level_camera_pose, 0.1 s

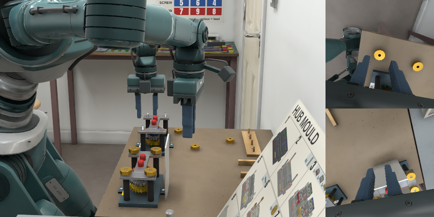R 55 335 970, 0 100 0, -23 0 -97, 21. L -51 428 1392, 1 100 0, 100 -1 -8, 38. Base. Camera 485, 0 28 96, 100 1 0
R514584492500600500477500403021 L487607598501600500600499492038 B500500500

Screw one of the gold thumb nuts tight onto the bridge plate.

L487609598501600500600499491038
